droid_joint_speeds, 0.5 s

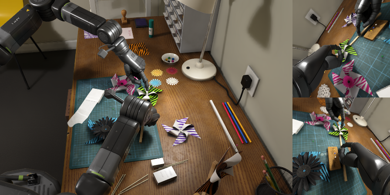R joints 103 30 -73 85 -90 67 -168, 619 -33 769, -20 13 -97, 69 72 -5, 0, tips 33 78 94, 29 110 121, 5 40 64, -10 37 59, -22 38 55. L joints 139 41 -118 92 101 -49 17, 641 170 797, -6 4 -100, -85 52 7, 0, tips 33 -78 94, 29 -111 121, 5 -41 64, -10 -38 59, -22 -38 55. Torso joints 78. Camera 519 -628 1454, 16 72 -68, 98 -22 0

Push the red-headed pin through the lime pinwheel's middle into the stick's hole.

[0.00, 0.00, 0.00, 0.00, 0.00, 0.00, 0.00, 1.00, 0.000, 0.000, 0.000, 0.000, 0.000, 0.000, 0.000, 0.000, 0.000, 0.000, 0.000, 0.000, 0.000, 0.000, 0.000, -0.01, 0.00, 0.00, 0.01, -0.01, 0.01, 0.01, 1.00, 0.000, 0.000, 0.000, 0.000, 0.002, 0.002, 0.000, 0.000, 0.000, 0.000, 0.000, 0.000, 0.000, 0.000, 0.000, 0.000]
